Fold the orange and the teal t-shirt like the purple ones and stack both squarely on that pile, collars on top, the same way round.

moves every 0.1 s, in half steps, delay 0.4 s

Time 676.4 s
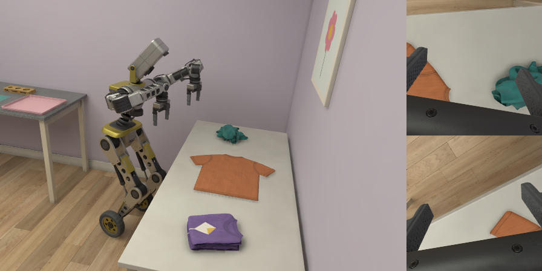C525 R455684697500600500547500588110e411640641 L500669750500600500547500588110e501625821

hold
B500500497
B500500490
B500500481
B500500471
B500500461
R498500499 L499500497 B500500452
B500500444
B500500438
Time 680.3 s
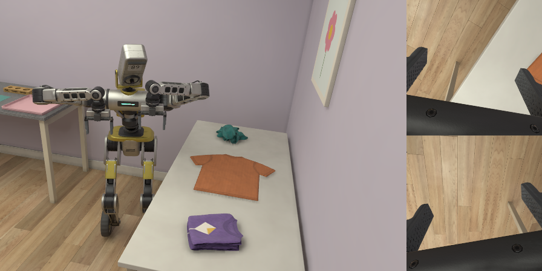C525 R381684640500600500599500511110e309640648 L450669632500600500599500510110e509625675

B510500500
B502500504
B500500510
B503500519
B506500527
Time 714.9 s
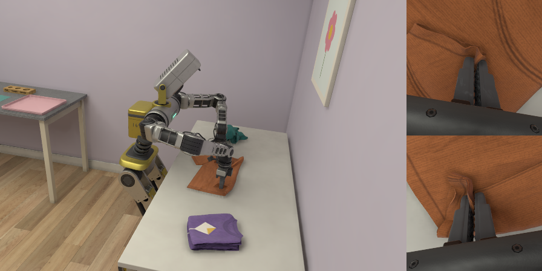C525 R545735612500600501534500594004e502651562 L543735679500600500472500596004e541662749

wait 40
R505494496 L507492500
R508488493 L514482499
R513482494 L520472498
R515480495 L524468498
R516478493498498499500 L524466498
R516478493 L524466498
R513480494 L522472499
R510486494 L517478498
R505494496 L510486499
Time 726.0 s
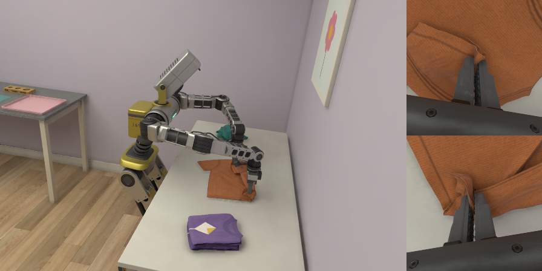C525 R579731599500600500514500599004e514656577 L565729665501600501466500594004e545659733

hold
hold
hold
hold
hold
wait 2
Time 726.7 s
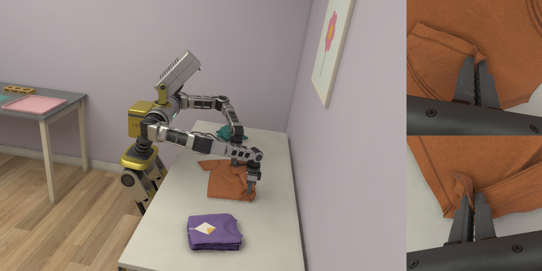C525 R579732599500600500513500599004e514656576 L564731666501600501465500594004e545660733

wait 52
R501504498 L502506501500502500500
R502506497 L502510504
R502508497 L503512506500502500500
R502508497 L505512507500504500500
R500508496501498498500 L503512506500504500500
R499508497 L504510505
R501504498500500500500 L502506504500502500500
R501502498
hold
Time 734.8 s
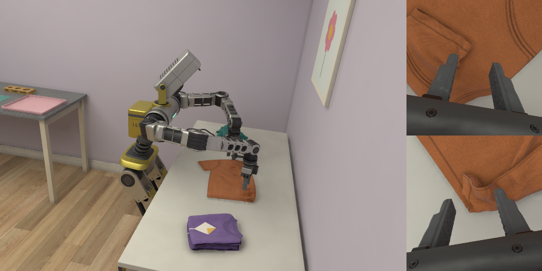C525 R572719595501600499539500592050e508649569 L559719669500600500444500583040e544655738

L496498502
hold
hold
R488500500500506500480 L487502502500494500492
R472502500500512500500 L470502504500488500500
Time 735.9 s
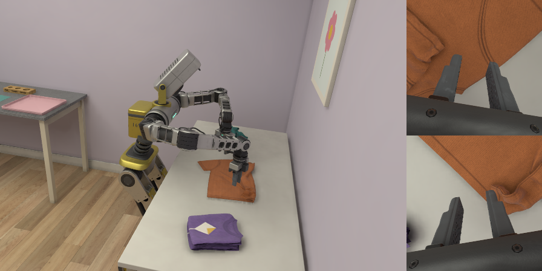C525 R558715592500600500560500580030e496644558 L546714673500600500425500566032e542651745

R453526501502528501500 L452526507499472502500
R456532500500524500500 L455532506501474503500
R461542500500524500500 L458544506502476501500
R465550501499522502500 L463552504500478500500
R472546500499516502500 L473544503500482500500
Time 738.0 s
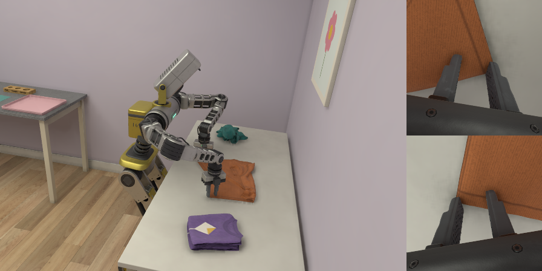C525 R531735592500600500592500540030e482650548 L519735677500600501402500520032e543661743

hold
hold
R500504500 L500502500
R500506500 L500504500
R500506500
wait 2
R500506500502500501490 L500504500500500500490
R500506500502500501490 L500504500500500500490
R498506499499500502490 L500504500500500500490
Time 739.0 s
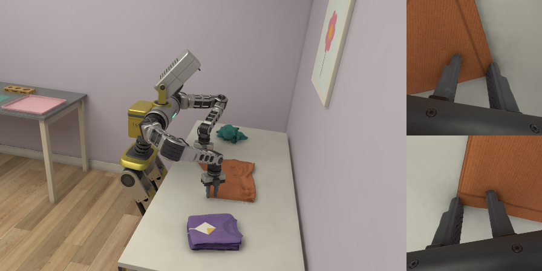C525 R531736592501600500592499540030e482651548 L520736677500600500402500520032e543662743

R498506499499500502490 L500504500500500500490
R498506499499500502494 L500504500500498500494
R498506499500500500495 L500504500500498500494
L500504500500500500494
hold
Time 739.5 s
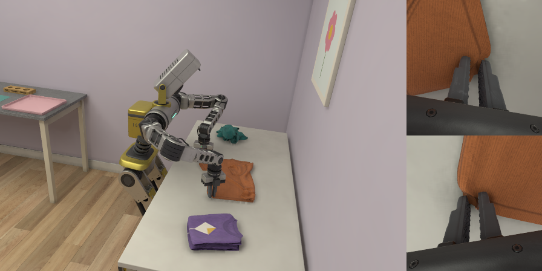C525 R531736592501600500592499540010e483651548 L520736677500600500402500520012e543662743

hold
hold
R498504499 L500502500500500500495
hold
L502504501
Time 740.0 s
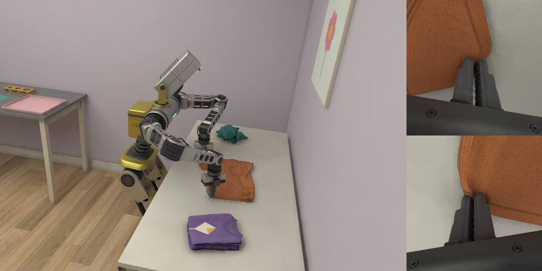C525 R531736592501600500592499540003e482651548 L520736677501600500402501520003e543662743

R498506499
hold
hold
hold
hold
R498504499
hold
R498506499
hold
hold
hold
hold
hold
R498504499
hold
R498506499
hold
hold
hold
hold
hold
hold
R498504499
hold
R498506499
hold
hold
hold
hold
hold
hold
hold
R498504499
hold
R498506499
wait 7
R498504499
hold
R498506499
hold
hold
R498504499500504504500 L502496501501500503500
R500500500499506506500 L504486500
R501496498497508505500 L510474499501498503500
R503490499497512505500 L513464498
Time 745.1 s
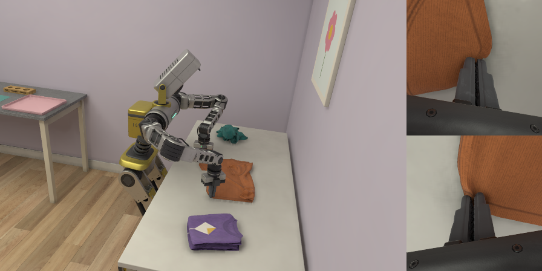C525 R531736592501600500592499540003e482651548 L520736677501600500402501520002e543662743

R507484500498516508500 L518456497501498503500
R510482499497518510500 L527450497501498503500
R511482497494520510500 L534448497501498505500
R513482498494520510500 L537450496501498505500
R514482499497520510500 L544454495500498504500
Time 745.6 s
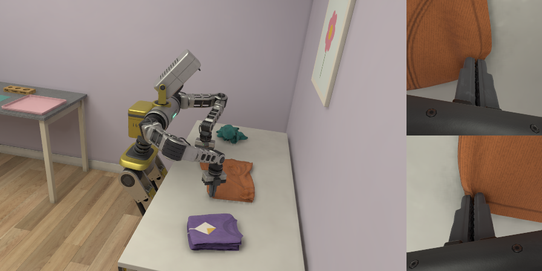C525 R532735592497600499594503534003e484650549 L521731677499600500402499519002e542659744

R514484499497520510500 L550458494501498503500
R517486498495520509500 L552460493501498503500
R519488499495520509500 L555466493501498505500
R519490499497520510500 L560472493501498505500
R520490498497520510500 L562480492501496503500
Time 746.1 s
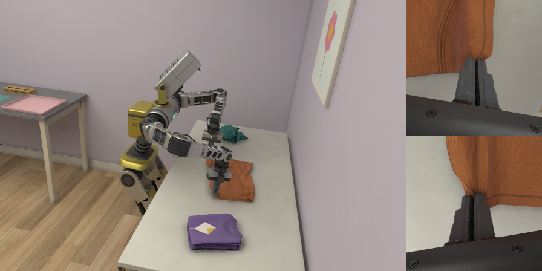C525 R535730592487599497598513516003e489648552 L531717676494600501402494517002e541652747

R520494498496520511500 L562486492501496503500
R520496498494520510500 L561494494501498503500e506496478
R520498498495520509500 L561502494501498503500e506500478
R520500498497520510500 L560508493501498503500e508504470
R520504498497520510500 L558516492501498505500
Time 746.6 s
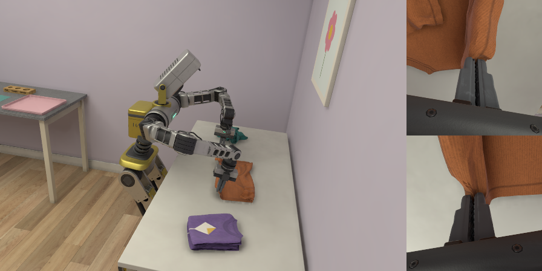C525 R540726591478597497597522497003e495647557 L546708674490600502402490514002e542650744

R517506498495520509500 L557522494
R517508498495518509500 L554530494501498503500
R515508497497518510500 L550534494501496503500
R514512499497520510500 L544538495501496503500
R513512498495520509500 L541542496501498503500
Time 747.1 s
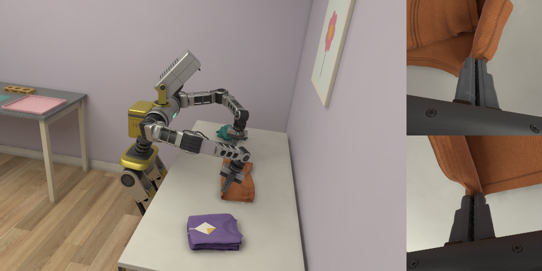C525 R545726591468595498592531477003e502649562 L563709671486599502402486512002e544651737

R510514499495520509500 L537546496500498504500
R510514499495520509500 L530548496501498503500
R507514500497516510500 L520544498501498503500
R504512500498512508500 L514538499501498503500
R503510499498510503500 L510528499
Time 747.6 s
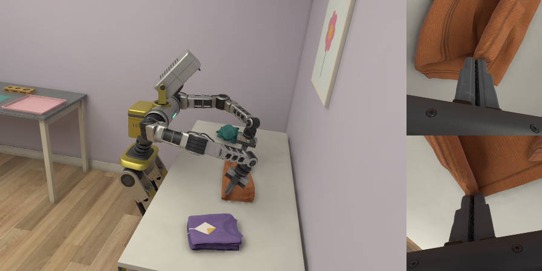C525 R549729590459591501583538460003e508653568 L576719670482598503402482510002e545657728

R501506498498508503500 L504520500
L503510499
hold
hold
hold
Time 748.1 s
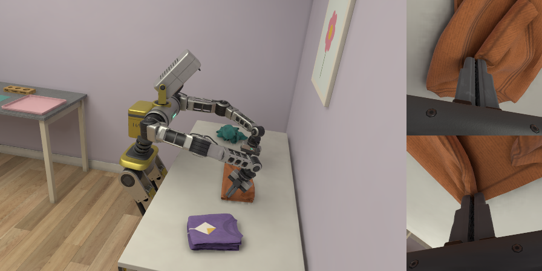C525 R551732590453588505574542447003e511657572 L582730669479598503403479508002e545664721

hold
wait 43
R500500500500500500524 L500500500502500501522
R502500501 L500502500
R504500500 L503502499
R507500500 L505500499
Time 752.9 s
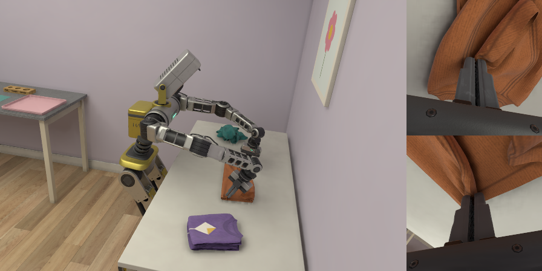C525 R551732590452588505572543446003e512658573 L582731669480598503402479508002e545664720

R514500496500500493500 L511500497
R519500495499500486500 L515498497498500499500
R524498495500496479500e493480489 L521496496499498495500
R528494495500492477500 L524492495497500489500
R528480491502488476500 L522482499497504485500
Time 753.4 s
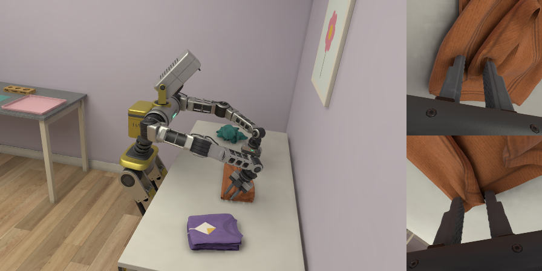C525 R552732590453588505573542446027e512658573 L583731669479598503403479508024e545665719

R525470489503484479500 L519472504498506483500
R515470490503484483500 L510468510498508487500
R505476491502482489500 L501468519499510495500
R502476489503478490500 L493462528498512496500
R503472488504474489500 L488456537498514496500
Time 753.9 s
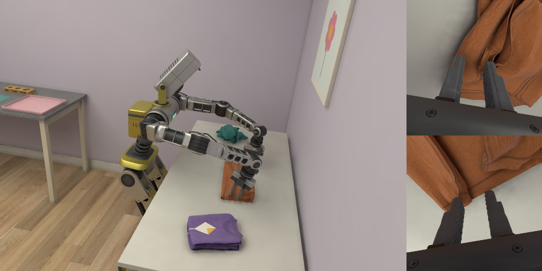C525 R559730588471596504583527452027e510654570 L588728668488599502401488510024e545663718

R502472489504472489500 L484456544498516496500
R502474489503472490500 L480460546499516497500
R502478489503474490500 L477464552499518497500
R501480491503474490500 L475468555499520497500
R500482493502476492500 L472470560499520497500
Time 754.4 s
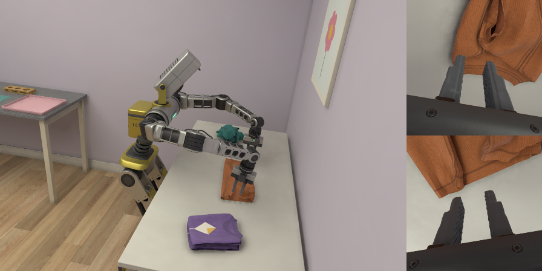C525 R561722585482598501594518471027e505648565 L587718676494600500402494521024e545657729

R501484494501476491500 L469470563501520498500
R500484493501476491500 L465472570500522500500
R499486495501476491500 L460474574500522500500
R499488495500476493500 L455478578499520497500
R498490496501476494500 L453482577499520497500
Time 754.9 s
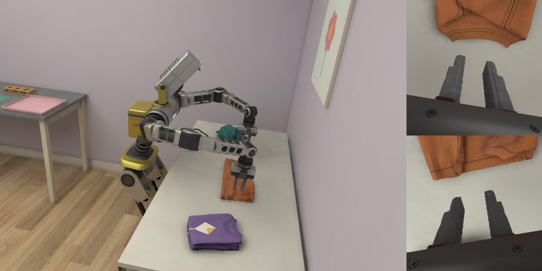C525 R561716583491600500599509495027e500646561 L581708691498600500408498538024e541651748

R498492499501480494500 L461486568500518500500
R498496499501484494500 L468490551502514501500e461494544
L484496528
L495498509
hold
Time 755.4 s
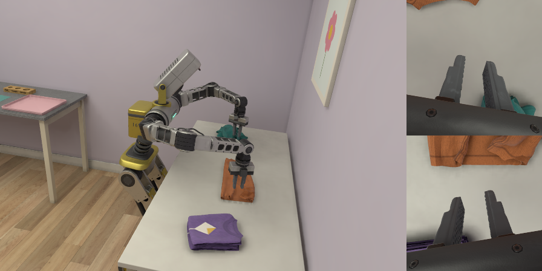C525 R560713581498600500598502518027e495644557 L569702711500600500417500556024e529650769

hold
R500500500500506500507 L500500500
R502500501500512500500e502492504 L499500502500502500500
R502500504500520500500 L497500505500504500500
R502500504500526500500 L498500508498504499500
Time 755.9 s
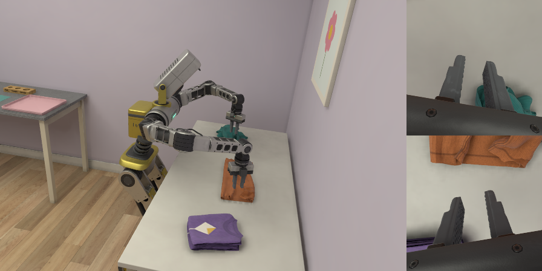C525 R560713581500600500597500523027e494644556 L566701716500600501419499559024e524649775

R501504503500532500500 L497498510498504499500
R501504505500534500500 L496496511500506500500
R501504505500536500500 L496496511500506500500
R503506506500536500500 L496496511500506500500
R503508506500536500500 L495496513500506500500
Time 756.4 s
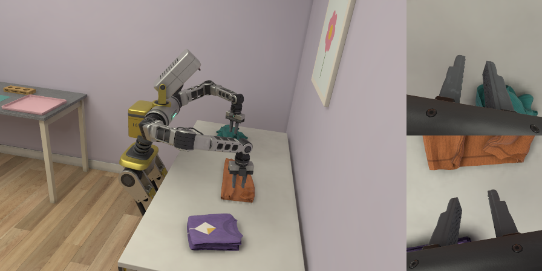C525 R561713582500600500600500506034e494643557 L566701718500600500421500561024e523649776

R501506505500536500500 L495496516500506500500
R501506505500536500500 L495496516500504500500
R501508505500536500500 L495496516500504500500
R501510505500536500500e507492508 L494496518500506500500
R501510505500536500500e507492508 L494494518500506500500
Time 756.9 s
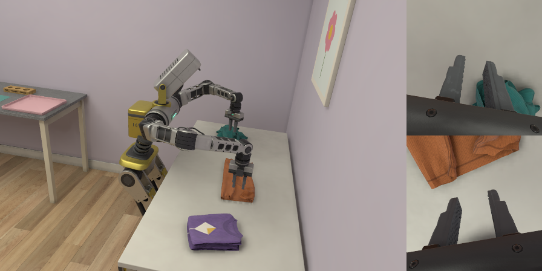C525 R561714583500600500596500472034e496643558 L564700721500600500425500566024e521650778

R503508506500536500500e506500506 L494494518500506500500
R503510506500536500500 L494494518500506500500
R500512507500536500500 L493494519500506500500
R500512507500536500500 L493492519500506500500
R500512507500536500500 L493492519500506500500
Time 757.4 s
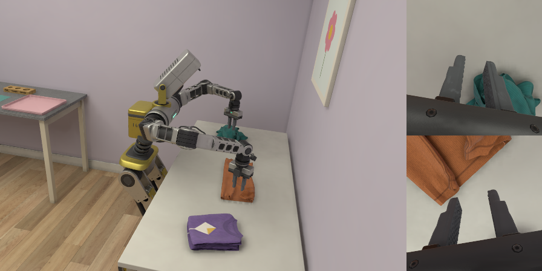C525 R562717585500600500581500441034e497643559 L563699726500600500428500569024e517650781

R503512506500536500500 L495494520500504500500
R500514507500536500500 L495494520500504500500
R500514507500536500500 L492494521500506500500
R500514507500534500500 L492494521500506500500
R502514508500534500500 L494494522500506500500
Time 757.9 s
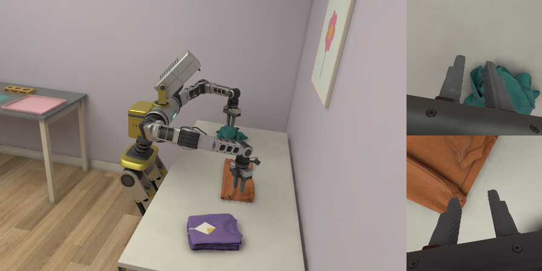C525 R562720587500600500556500417034e499643560 L561697731500600500432500573024e513651784

R502516508500532500500 L493492524500508500500
R500518507500530500500 L492490526500510500500
R500522507498530499500 L492490526502510501500
R500524507498530499500 L494490527502508501500
R499522509500528500500 L494492527500508500500
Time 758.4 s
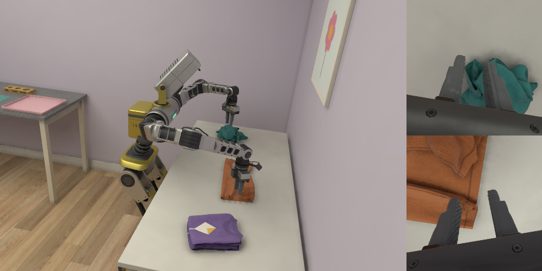C525 R563724589500600500526500403034e500644562 L560695737500600499436501577024e509652787

R500518507500524500500e504516500 L493492524500506500500
R500516504500518500500 L494494518500504500500
R499512502500512500500 L497496512500504500500
R501506503500506500500 L498498508
R501502503500502500500
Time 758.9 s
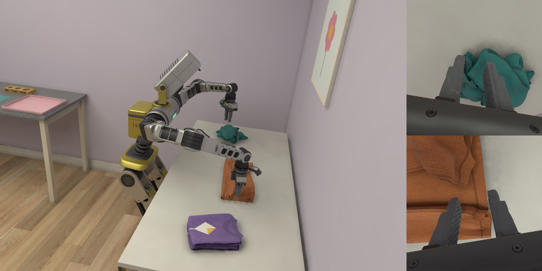C525 R563730591500600499498499400034e502646563 L558692744500600500443500582024e504653790

R500500500
hold
hold
hold
R501504503
R500510504
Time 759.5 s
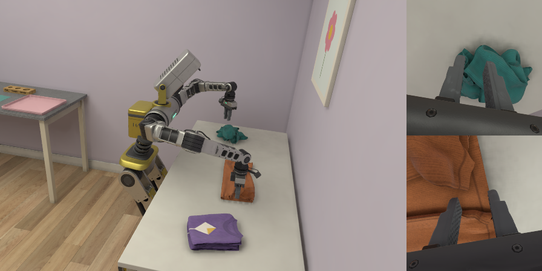C525 R563732592500600499490499400034e503649563 L557692746500600500445500583024e502654791

R499514506
R500512504501500498500
R501512505
R500512504
hold
hold
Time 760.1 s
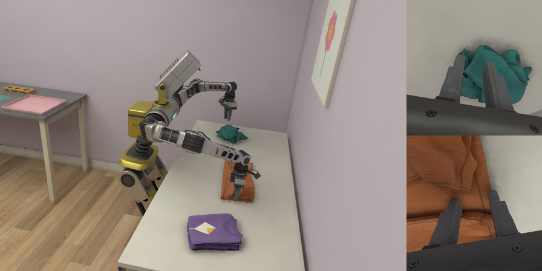C525 R563734593500600500490500400034e504649564 L557692746500600500445500583024e502654791

R500500500
hold
R500502500
hold
R500504500
R500504500
R500504500
R500506500502500501500
hold
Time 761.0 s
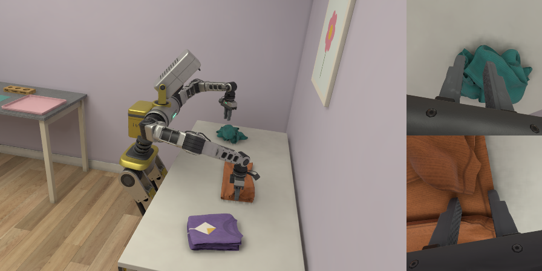C525 R563736593501600500490500400034e504650564 L557692746500600500445500583024e502654791

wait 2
R500504500500500500490
R500504500500500500490
R500506500500500500490
R500506500500500500490
R500506500500500500493
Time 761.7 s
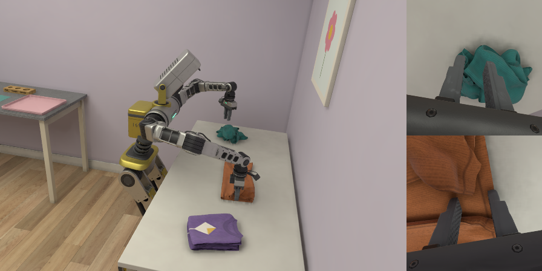C525 R563736593500600500490500400034e504651564 L557692746500600500445500583024e502654791

R500506500500500500493
R499506502502500501495
hold
R498506499
hold
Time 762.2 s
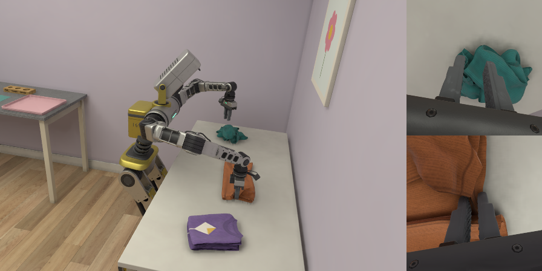C525 R563736593501600500490500400006e504651564 L557692746500600500445500583024e502654791

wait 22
R499496502
R499490502
R500482504497500501500
R500472507
R502462513
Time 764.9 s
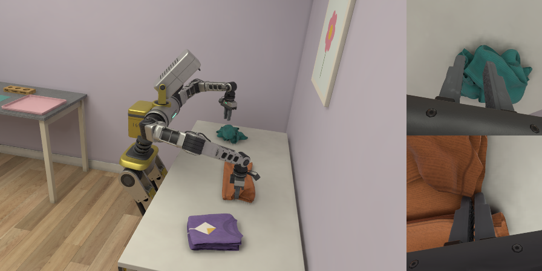C525 R563736593500600501490501400004e504651564 L557692746500600500445500583024e502654791

R502454517
R502450524497502501500
R504444530
R503444534497500501500
R504446537497500501500
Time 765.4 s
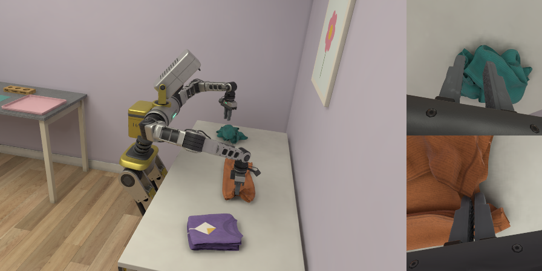C525 R563730595500600500490500400004e504648564 L557692746500600500445500583024e502654791

R506450542
R506452545497502501500
R505454547
R505458551497500501500
R506462554
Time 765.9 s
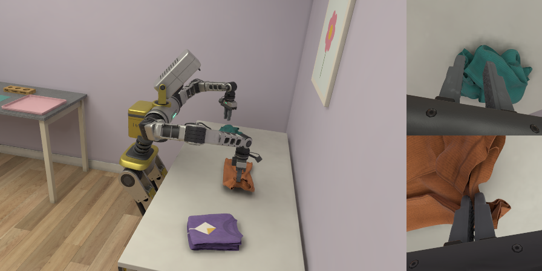C525 R564715603500600497489497401004e505641568 L557692746500600500445500583024e502654791

R506466557497502501500e516478544
R508472558e517480547
R507476560498500499500
R506482561498500499500
R508486562
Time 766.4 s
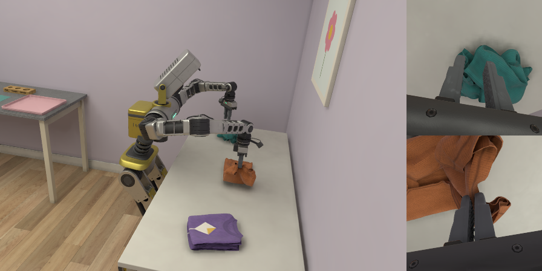C525 R565703617499600495489495401004e509635577 L557692746500600500445500583024e502653791

R508492562497500501500
R506500561
R506508561497502501500
R506512561
R507516560498500499500
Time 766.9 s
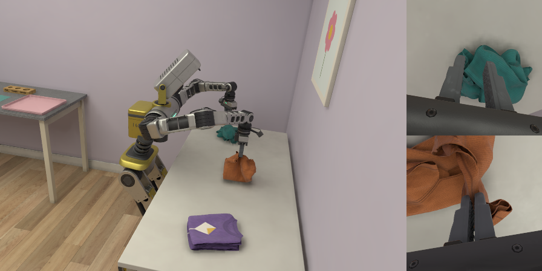C525 R568697633499600494488494401004e514631590 L557692746500600500445500583024e502654791

R507518552498500499500
R503514532
hold
R500500500
hold
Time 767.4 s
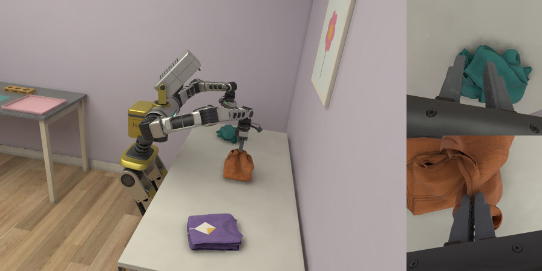C525 R570699650499600491487491401004e519634605 L557692746500600500445500583024e502654791

hold
hold
hold
hold
hold
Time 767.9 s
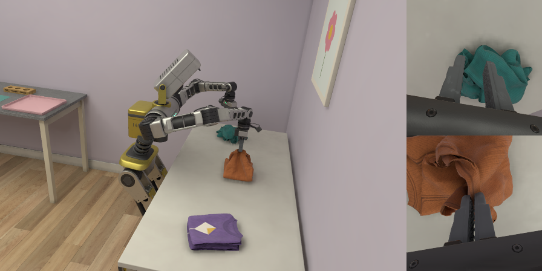C525 R570701654499600491487491401004e520636609 L557692746500600500445500583024e502654791

hold
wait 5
R497498489
R494496478500502500500
R492492465
R491492456503502499500
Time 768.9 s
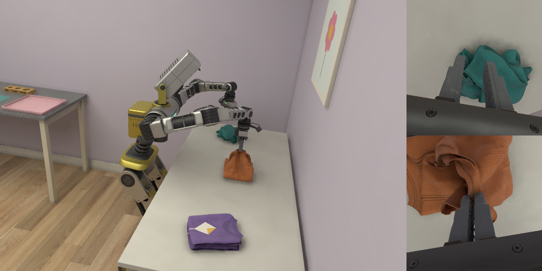C525 R570701654499600491487491401004e520636609 L557692746500600500445500583024e502654791

R489492443504502500500
R485494434504504500500
R484496431504504500500
R484500431504504500500e473490438
R485508434
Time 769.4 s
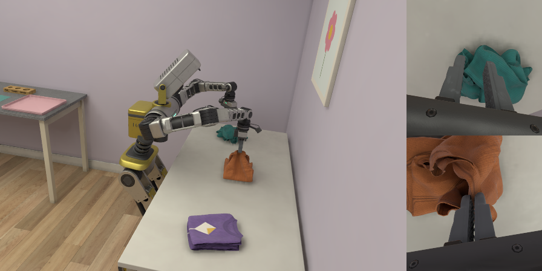C525 R568699647499600492486492401004e518633601 L557692746500600500445500583024e502654791

R485518434503502499500
R487528435
R487538435502500501500
R486544436502500501500
R487548439503502499500
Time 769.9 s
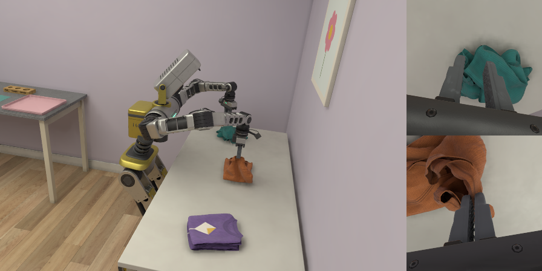C525 R564699629499600496483496402004e512631584 L557692746500600500445500583024e502654791

R486548444
R487548446
R489552447
R490554450
R489556455
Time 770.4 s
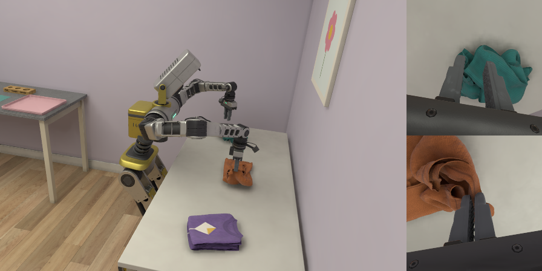C525 R560710612500600499482499402004e505637570 L557692746500600500445500583024e502654791

R490556457e489522482
R492552465e493516489
R494544474
R497532482
R498522487
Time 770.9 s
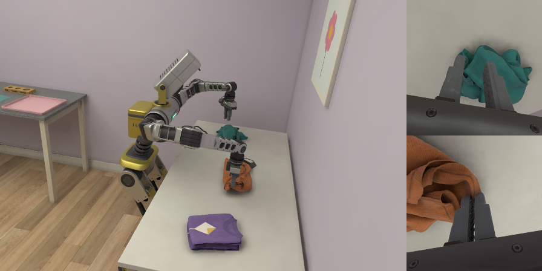C525 R557724598500600499482499402004e500644562 L557692746500600500445500583024e502654791

R500512493
R499504497
hold
hold
hold
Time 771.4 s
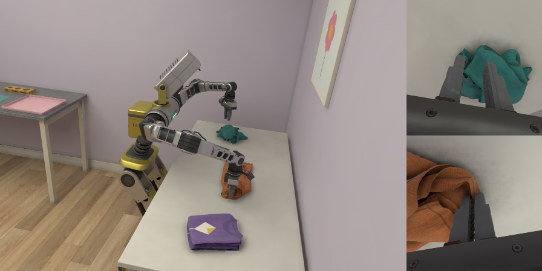C525 R555735591500600499482499402004e499648560 L557692746500600500445500583024e502654791

R500500500500500500531
hold
hold
hold
hold
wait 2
